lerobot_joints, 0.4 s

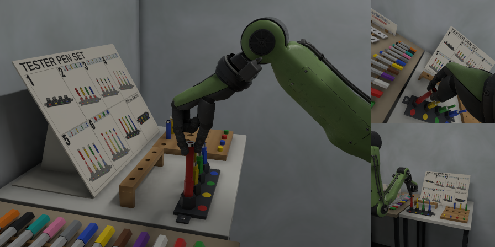R joints -1 2 130 -91 3, 443 -165 981, 3 0 -100, 100 -3 3, 0, tips 7 38 125, 24 54 126, 7 45 72, -10 41 64. Torso joints 812. Camera 269 366 1208, 31 -90 -31, -94 -34 3
{"j1.pos": -0.8, "j2.pos": 1.8, "j3.pos": 130.4, "j4.pos": -90.9, "j5.pos": 2.5, "grip.pos": 0, "thumb_x.pos": 6.7, "thumb_y.pos": 38.3, "thumb_z.pos": 124.8, "index_x.pos": 24.4, "index_y.pos": 54.5, "index_z.pos": 126.3, "middle_x.pos": 6.7, "middle_y.pos": 44.7, "middle_z.pos": 71.7, "ring_x.pos": -9.8, "ring_y.pos": 41.2, "ring_z.pos": 64.3, "t1.pos": 811.8}

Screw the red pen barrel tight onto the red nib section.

{"j1.pos": -0.8, "j2.pos": 1.8, "j3.pos": 130.4, "j4.pos": -90.9, "j5.pos": 2.5, "grip.pos": 0, "thumb_x.pos": 15.5, "thumb_y.pos": 42.0, "thumb_z.pos": 123.3, "index_x.pos": 19.8, "index_y.pos": 49.4, "index_z.pos": 123.2, "middle_x.pos": 6.7, "middle_y.pos": 44.6, "middle_z.pos": 71.2, "ring_x.pos": -9.8, "ring_y.pos": 41.2, "ring_z.pos": 64.4, "t1.pos": 811.8}
